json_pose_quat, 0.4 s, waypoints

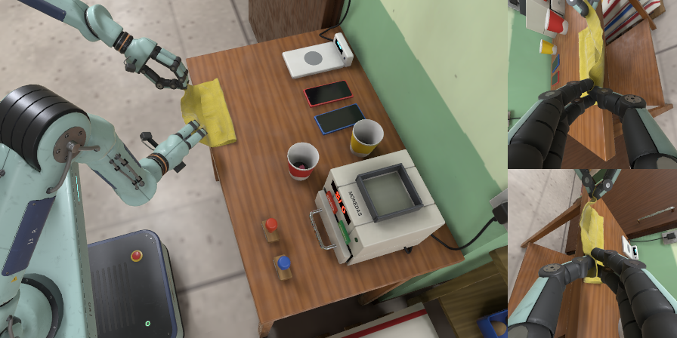R 515 221 915, 59 65 -48, 63 -1 77, 0, tips 0 -6 177, 15 6 178, -15 6 178. L 513 409 914, 67 -50 -55, -63 0 -77, 0, tips 0 6 177, 15 -7 179, -15 -5 178. Camera 497 -402 1878, 13 43 -89, 96 -28 1
{"right": {"position": [0.515, 0.221, 0.915], "rotation": [0.065, 0.497, 0.702, 0.506], "gripper": 0.000, "thumb": [0.000, -0.006, 0.177], "index": [0.015, 0.006, 0.178], "middle": [-0.015, 0.006, 0.178]}, "left": {"position": [0.513, 0.409, 0.914], "rotation": [0.127, -0.539, 0.696, -0.457], "gripper": 0.000, "thumb": [0.000, 0.006, 0.177], "index": [0.015, -0.007, 0.179], "middle": [-0.015, -0.005, 0.178]}}

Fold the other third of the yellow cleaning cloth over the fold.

{"right": {"position": [0.551, 0.220, 0.921], "rotation": [-0.026, 0.558, 0.707, 0.434], "thumb": [0.000, 0.016, 0.164], "index": [0.015, -0.012, 0.169], "middle": [-0.015, -0.013, 0.169]}, "left": {"position": [0.550, 0.410, 0.923], "rotation": [0.036, -0.594, 0.707, -0.382], "thumb": [0.000, -0.017, 0.164], "index": [0.015, 0.013, 0.169], "middle": [-0.015, 0.012, 0.169]}}
